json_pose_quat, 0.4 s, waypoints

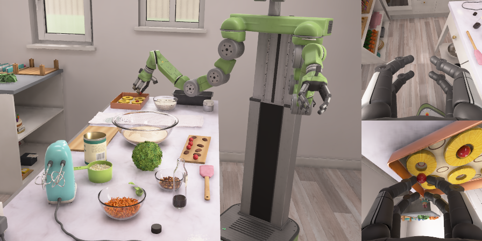R 146 -805 975, 7 -49 -87, 99 14 0, 16, tips 18 -15 147, 18 16 147, -18 12 145, -18 -12 145. L 474 384 1156, 64 30 -71, 43 -90 0, 31, tips 18 24 147, 18 -23 147, -18 -24 147, -18 23 147. Base. Camera 1854 785 1519, -77 -56 -30, -60 80 3
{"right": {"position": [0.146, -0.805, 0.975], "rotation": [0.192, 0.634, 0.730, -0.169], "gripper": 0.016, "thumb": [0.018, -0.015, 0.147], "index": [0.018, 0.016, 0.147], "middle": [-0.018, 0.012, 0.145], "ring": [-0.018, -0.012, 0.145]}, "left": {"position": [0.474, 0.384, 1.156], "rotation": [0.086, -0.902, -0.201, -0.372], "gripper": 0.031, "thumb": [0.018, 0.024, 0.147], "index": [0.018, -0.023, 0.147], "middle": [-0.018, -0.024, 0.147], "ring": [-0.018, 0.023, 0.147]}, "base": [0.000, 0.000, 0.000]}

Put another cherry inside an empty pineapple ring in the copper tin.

{"right": {"position": [0.146, -0.805, 0.951], "rotation": [0.195, 0.634, 0.729, -0.169], "gripper": 0.001, "thumb": [0.018, -0.011, 0.145], "index": [0.018, 0.009, 0.145], "middle": [-0.018, 0.012, 0.144], "ring": [-0.018, -0.012, 0.144]}, "left": {"position": [0.474, 0.383, 1.156], "ring": [-0.018, 0.024, 0.147]}}
